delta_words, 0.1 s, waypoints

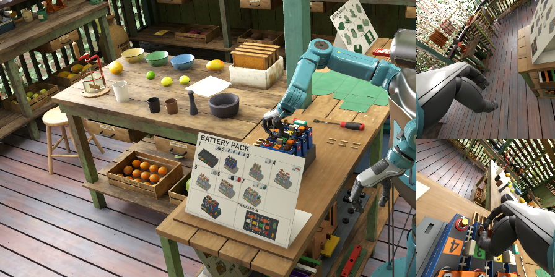R 129 1007 1652, 0 100 1, -61 -1 79, 3, tips 16 33 107, 20 59 108, 7 44 66. L 312 841 997, 0 100 0, 99 0 13, 43, tips 15 -18 125, 21 -76 126, 5 -76 126. Base. Camera 2036, -6 51 86, 99 12 0

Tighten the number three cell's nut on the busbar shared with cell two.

R right 1 up 5 tipaway 0 open 5t500498501i500503500m500500502 L right 0 tipaway 0 close 1t500500500i500500500 B500500500
